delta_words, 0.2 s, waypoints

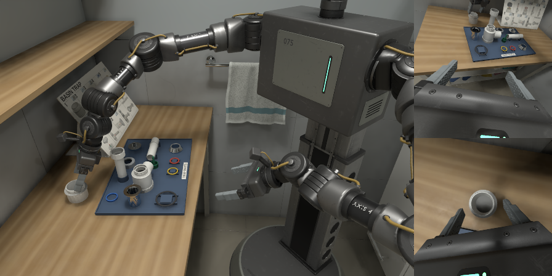R -447 651 771, -44 88 -17, -35 0 94, 87. L 52 569 647, -79 50 36, 42 0 91, 110. Base. Camera 729, -1 54 84, 100 2 0

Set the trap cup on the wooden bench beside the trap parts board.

R left 5 down 18 near 5 L right 0 B500500500
